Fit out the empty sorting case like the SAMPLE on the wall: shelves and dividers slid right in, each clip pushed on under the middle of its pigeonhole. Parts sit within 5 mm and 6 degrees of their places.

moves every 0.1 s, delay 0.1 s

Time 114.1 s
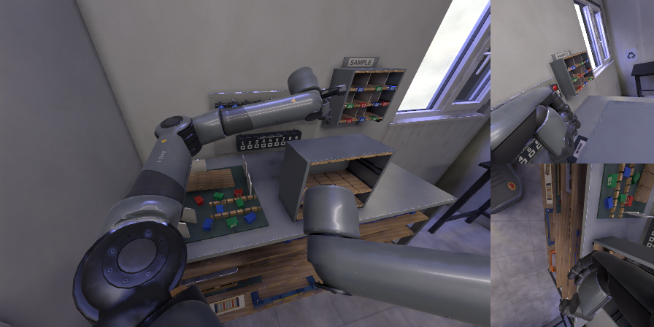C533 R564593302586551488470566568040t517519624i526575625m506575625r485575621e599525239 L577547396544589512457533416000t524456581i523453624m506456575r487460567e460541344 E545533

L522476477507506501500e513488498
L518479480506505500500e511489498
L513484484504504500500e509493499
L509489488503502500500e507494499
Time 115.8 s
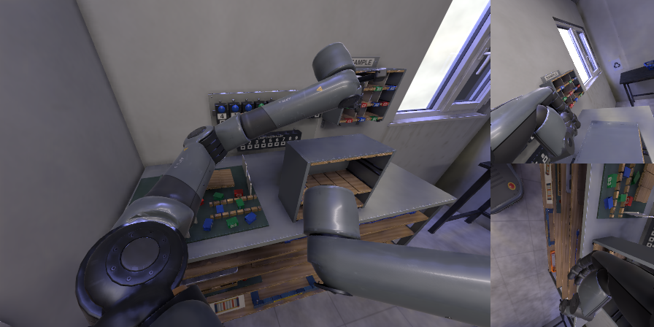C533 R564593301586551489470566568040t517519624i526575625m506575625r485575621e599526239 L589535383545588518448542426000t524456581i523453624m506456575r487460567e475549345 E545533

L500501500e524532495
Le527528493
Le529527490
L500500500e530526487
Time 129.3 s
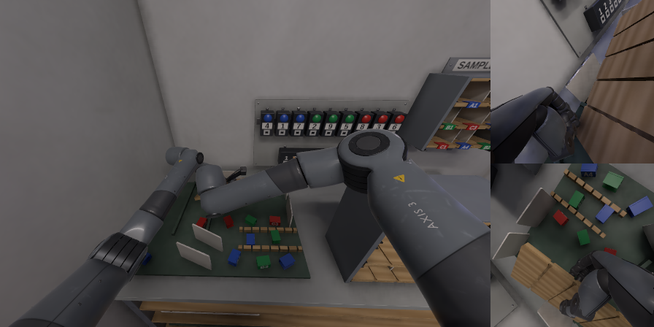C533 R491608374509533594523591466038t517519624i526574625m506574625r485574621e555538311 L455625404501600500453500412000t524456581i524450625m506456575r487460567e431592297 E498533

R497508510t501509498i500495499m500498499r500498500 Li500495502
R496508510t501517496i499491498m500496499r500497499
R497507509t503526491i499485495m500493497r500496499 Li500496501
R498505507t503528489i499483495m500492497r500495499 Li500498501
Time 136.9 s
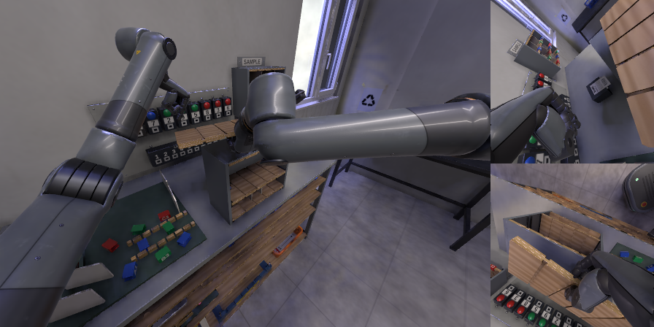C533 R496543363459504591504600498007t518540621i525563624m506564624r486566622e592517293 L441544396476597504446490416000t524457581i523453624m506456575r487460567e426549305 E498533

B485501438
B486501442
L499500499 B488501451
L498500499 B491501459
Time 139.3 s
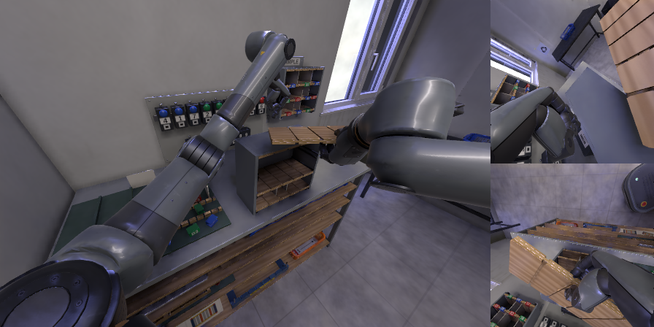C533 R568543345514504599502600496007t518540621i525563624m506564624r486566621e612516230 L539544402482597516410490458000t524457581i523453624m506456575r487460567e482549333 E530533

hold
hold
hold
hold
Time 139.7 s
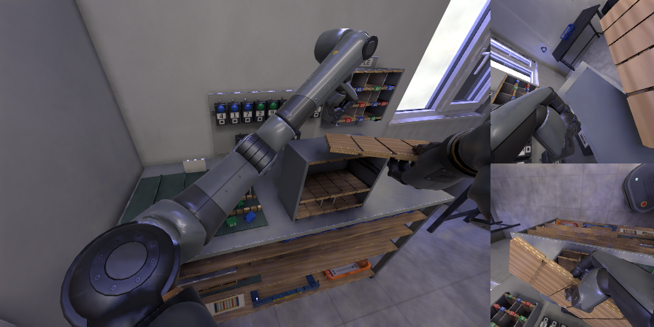C533 R593543327536504593501600496007t518540621i525563624m506564624r486566621e610516205 L577544389486597519403490479000t524457581i523453624m506456575r487460567e506549334 E543533

hold
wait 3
Le490494506
L500499499e483490509
Le480488509
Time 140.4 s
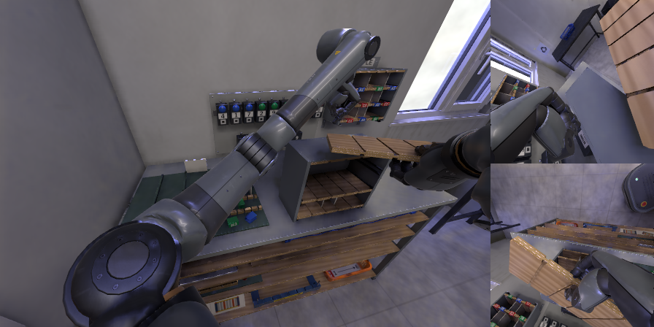C533 R593543327536504593501600496007t518540621i525563624m506564624r486566621e609516204 L578544389486597520403490480000t524457581i523453624m506456575r487460567e502547336 E544533

Le480485508
Le481485506
Le482484504
Le484481503
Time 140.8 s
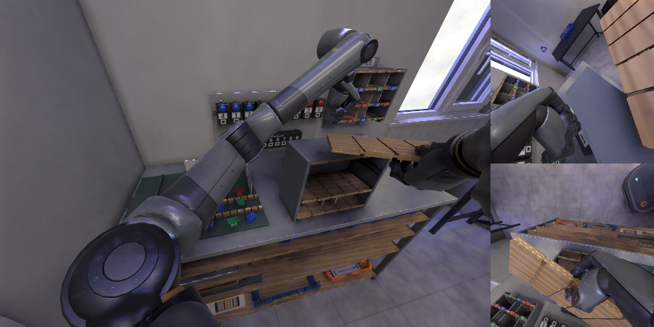C533 R593543327536504593501600496007t518540621i525563624m506564624r486566621e610516204 L578544389486597520403490479000t524457581i523453624m506456575r487460567e496542339 E544533

Le485480501
Le486479499
Le488479498
Rt506529483i499482493r499498500 Le490478496
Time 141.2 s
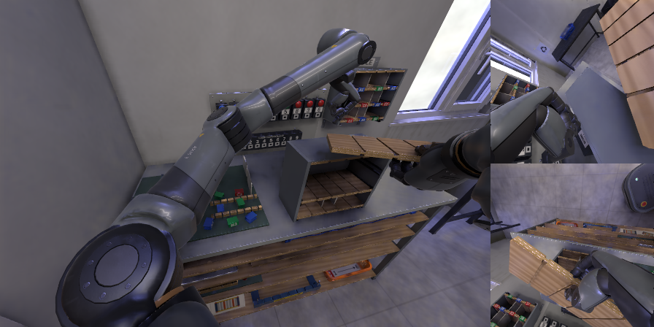C533 R593543327536504593501600496007t518540621i525563624m506564624r486566621e610516204 L578544389486597519403490479000t524457581i523453624m506456575r487460567e490533339 E544533

Le492479495
Le494479494
Le495481494
hold
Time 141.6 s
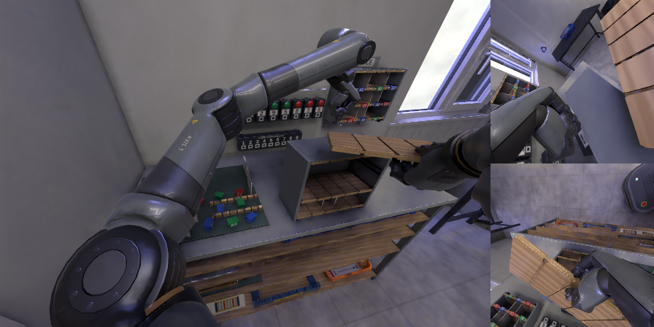C533 R593543327536504593501600496007t519541621i525564624m506564624r486565622e610516204 L578544389486597519403490479000t524457581i523453624m506456575r487460567e486524337 E544533

Ri498480493r499497500
hold
hold
Rt505528484r500497499
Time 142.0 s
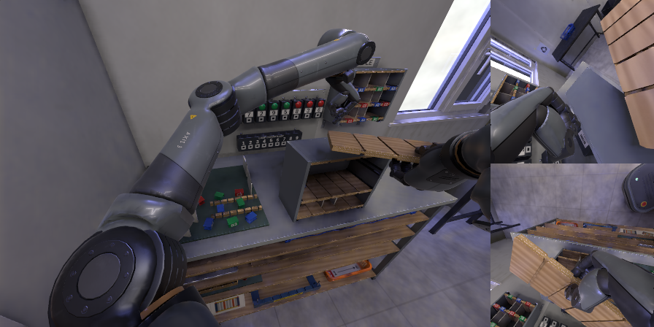C533 R593543327536504593501600496007t519541621i525564625m506564624r486565622e610516204 L578544389486597519403490479000t524457581i523453624m506456575r487460567e486522336 E544533

R502500499501497500500 L502498502501498499500
R506504497501492500500 L506496508502494497500
R511514495500485502500 L512493516504488495500
R516530493501477507500 L518491523506481493500
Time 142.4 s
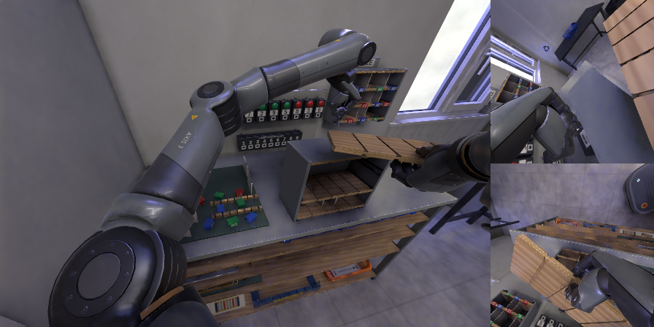C533 R594544326531503595501600496007t519541621i525564625m506564624r486564622e611517201 L579544390487597520403492475000t524457581i523453624m506456575r487460567e487522336 E544533

R516544492503474510500 L520490526509476491500e520497491
R513554493505476511500 L517489525511474489500
R510560495506480509500 L513489522512475488500
R509562497508484502500 L508492521513475488500
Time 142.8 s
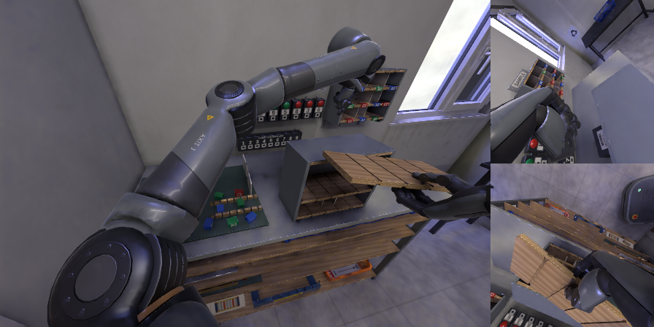C533 R599562324496502600490599497007t519541621i525565625m506564624r486564622e614528189 L587539402491596528417508445000t524457581i523453624m506456575r487460567e495521333 E544533

R508555504508488496500 L506493519514476488500
R504541514506492495500e506518519 L506495517515477488500
R501525520504495497500e504511524 L504497517516478487500
R497510518 L500499519517480487500
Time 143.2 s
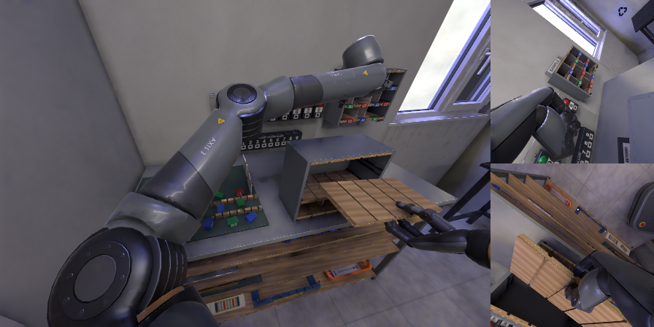C533 R602585326477492597491599506007t519541621i525565625m506564624r486564622e618538192 L590536411495590544446534424000t524457581i523453624m506456575r487460567e499523332 E544533

R496501511501500500500 L496501520519481487500
R497498504 L495502520520482487500e511514498
L496502517519486488500
L497502512514491491500
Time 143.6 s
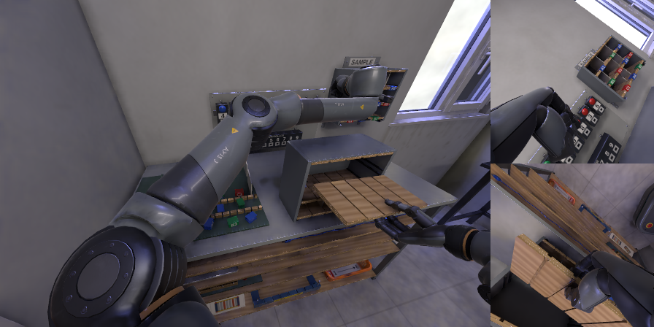C533 R601587331475491596492599507007t519541621i525565625m506564624r486564622e619540197 L590536420495575566478563426000t524457581i523453624m506456575r487460567e504528331 E544533

L497503508509494495500
L497501504504497498500
hold
hold
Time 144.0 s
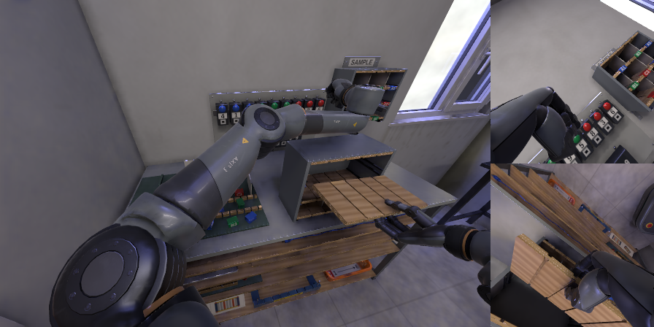C533 R601588331475491596492599507007t519541621i525565625m506564624r486564622e618540197 L589536424495565576491575435000t524457581i523453624m506456575r487460567e507532330 E544533

hold
R500499500t504527485r499498500
hold
L499500501
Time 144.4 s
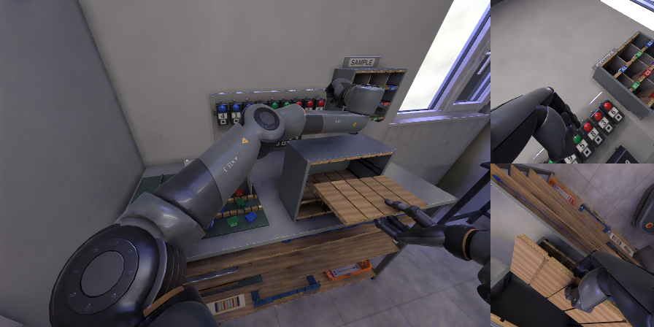C533 R601587331475491596492599507007t519541621i525564625m506564624r486565622e618540197 L589536424495565576491575435000t524457581i523453624m506456575r487460567e507532331 E544533

Rr499496499 L499500501
hold
hold
R500499500500500499500
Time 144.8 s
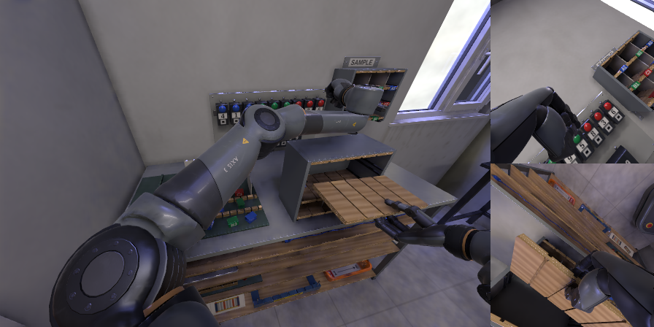C533 R601587331475491596492599507007t519541621i525564625m506564624r486564622e619540197 L589536425495565576491575435000t524457581i523453624m506456575r487460566e507533331 E544533

R499499501500500498500
R498498502500500497500
R498498503500500496500
R498498503499500496500
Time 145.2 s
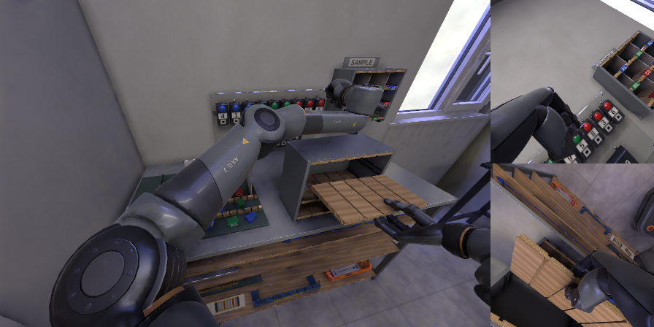C533 R600587332474493596496600507007t519541621i525564625m506564624r486564622e619541197 L589536425495565576491575435000t524457581i523453624m506456575r487460567e507533331 E544533

R498498503499500497500
R498498503500501497500
R498499504500501497500
R498499504
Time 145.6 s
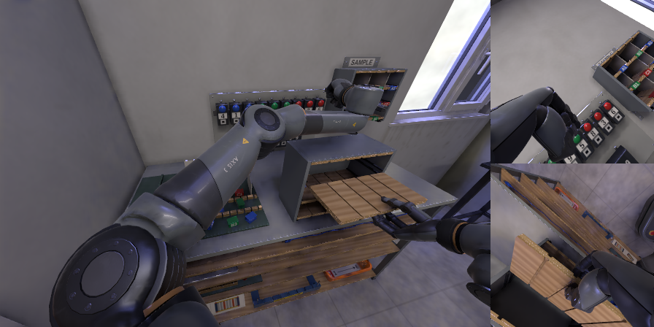C533 R600587334475495597501600505007t519541621i525564625m506564624r486564622e619542199 L589536425495565576491575435000t524457581i523453624m506456575r487460567e507532331 E544533

R499499505
R500499505
R501499504
R501499504
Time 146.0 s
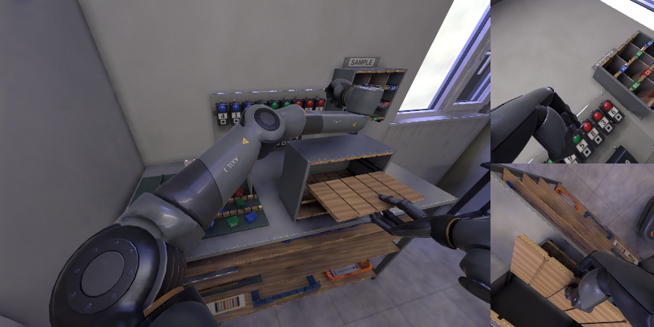C533 R600587336475496597502600505007t519541621i525564625m506564624r486564622e619542201 L589536425495565576491575435000t524457581i523453624m506456575r487460567e507532331 E544533

R500498504t503527485r499497499
R499498504
R498499505500501500500
R497499505501502500500
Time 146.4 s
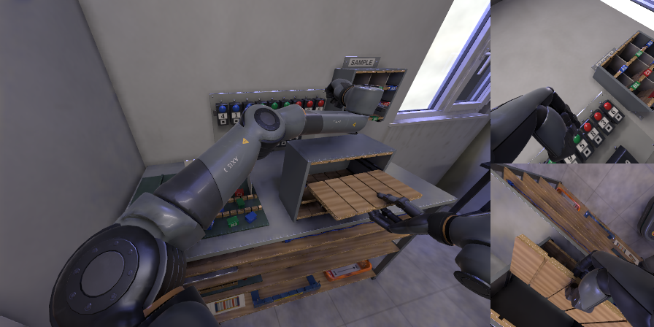C533 R600587338475496597502600505007t518541621i525564625m506564624r486564622e619542203 L589536425495565576491575435000t524457581i523453624m506456575r487460566e507533331 E544533

R497499504501502500500
R497499504500502500500
R497498504
R497499504501501500500
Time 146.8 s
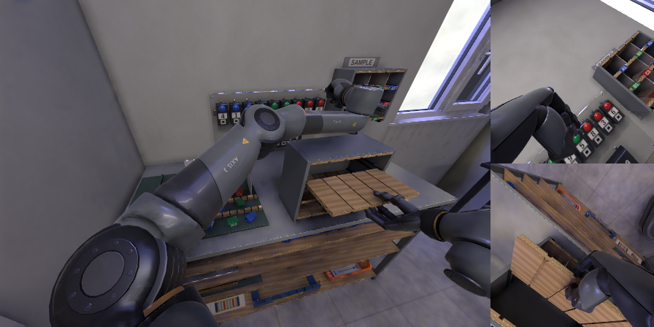C533 R598587340478496597503600505007t518541621i525564625m506564624r486564622e619545205 L589536425495565576491575435000t524457581i523453624m506456575r487460567e507533331 E544533

R497500505
R497500505
R498499504
R498499504
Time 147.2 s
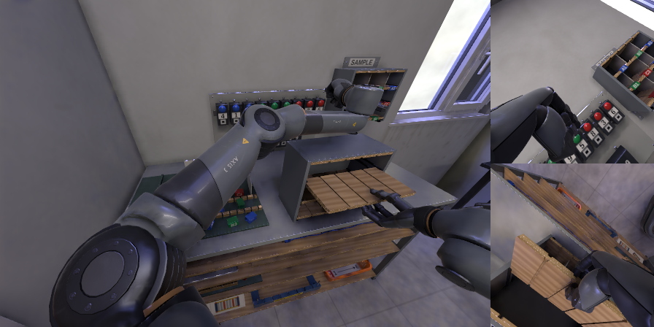C533 R597587342478496598503600505007t518541621i525564625m506564624r486564622e619546207 L589536425495565576491575435000t524457581i523453624m506456575r487460567e507533331 E544533

R498498505
hold
R499499501
hold
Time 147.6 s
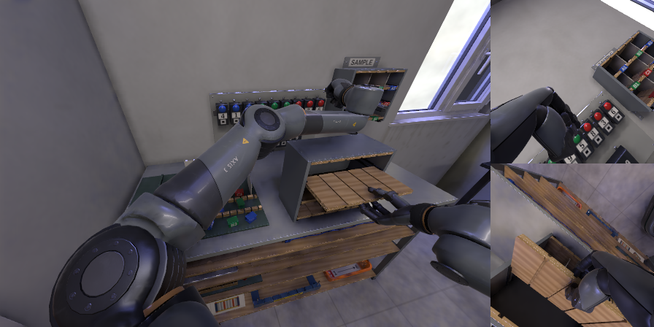C533 R597587344478496598503600505007t518541621i525564625m506564624r486564622e618546209 L589536425495565576491575435000t524457581i523453624m506456575r487460567e507532331 E544533

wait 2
R500499500
R500499501
R499499504
R497499508500501500500
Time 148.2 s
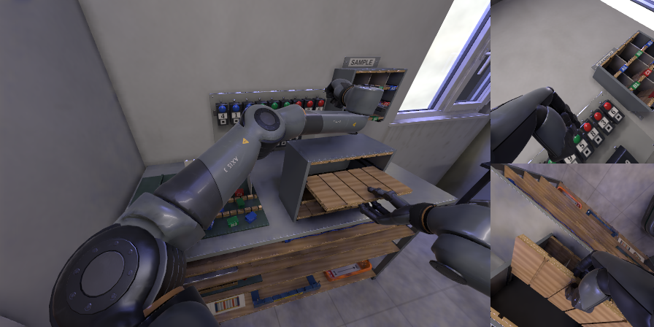C533 R597587345478496598503600505007t518541621i525564625m506564624r486564622e618547210 L589536425495565576491575435000t524457581i523453624m506456575r487460566e507533331 E544533

R496499514
R495498520 L499500500
R494499525
R493499528
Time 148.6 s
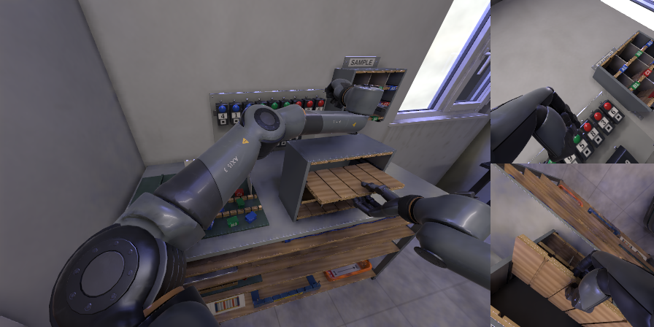C533 R595587352479496598503600505007t518541621i525564625m506564624r486564622e617547215 L589536425495565576491575435000t524457581i523453624m506456575r487460567e507532331 E544533

R493499529
R493499527
R494499523
R495499519
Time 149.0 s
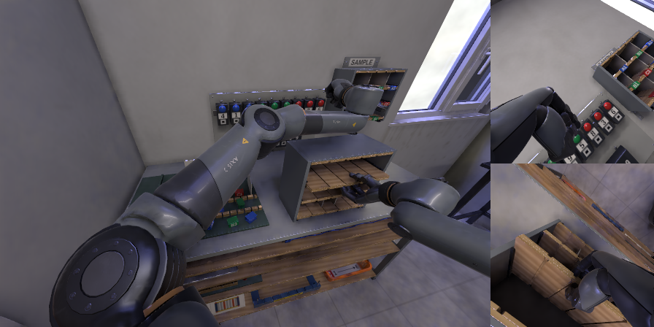C533 R592587364479496598503600505007t518541621i525564625m506564624r486564622e613548227 L589537425495565576491575435000t524457581i523453624m506456575r487460567e507532331 E544533

R497499514
R498499509
R498499506
R499499503
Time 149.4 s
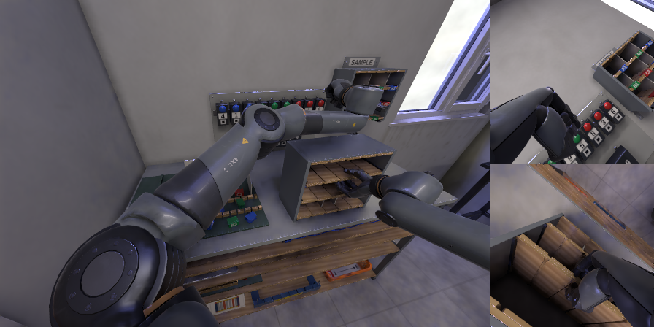C533 R591587370479496598503600505007t518541621i525564625m506564624r486564622e610548234 L589536425495565576491575435000t524457581i523453624m506456575r487460567e507533331 E544533

R500499501
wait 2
Rt502516493i499488496m500494498r500498500
Rt500501500i500499500m500499500r500499500
Rt500499500i500501500m500501500r500501500
Rt500499500i500501500m500502500r500502500
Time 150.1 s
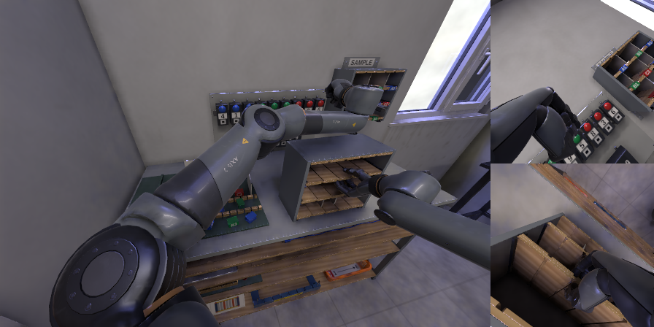C533 R591587370479496598503600505010t518539621i525566625m506565625r486565622e609548235 L589536425495565576491575435000t524457581i523453624m506456575r487460566e507533331 E544533

R499499501500500500500t500499500i500502500m500502500r500503500
R499500501t500498500i500502500m500502500r500503500
Rt499488501i501507500m500507500r499506499
Rt499486502m500507500
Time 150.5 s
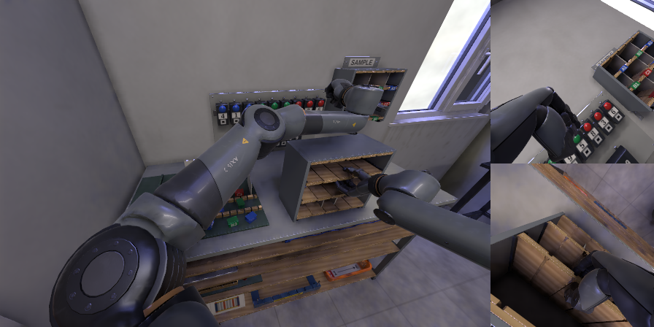C533 R590587371479496598503600505014t518538621i525568625m506568625r486568622e609548235 L589536425495565576491575435000t524457581i523453624m506456575r487460566e507533331 E544533

Rt499488502i500503500m500504500r500503499
Rt499493501i500499499m500499500
Rt500493501i500501500m500501500r500503500
R500501498t500494500i500502500m500502500
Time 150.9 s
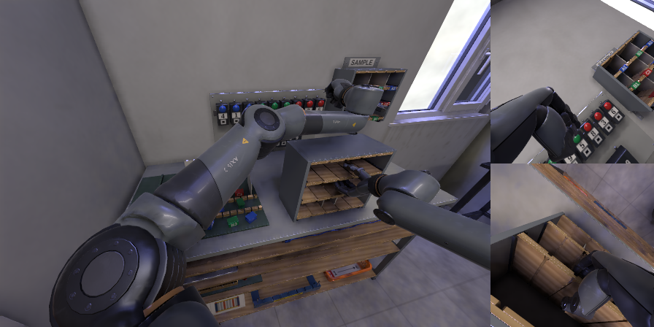C533 R590587371479496598503600505033t517523623i526572625m506573625r485572621e609548235 L589536425495565576491575435000t524457581i523453624m506456575r487460567e507533331 E544533

R501502497r500503500
R501502496
R502502490
R505502477
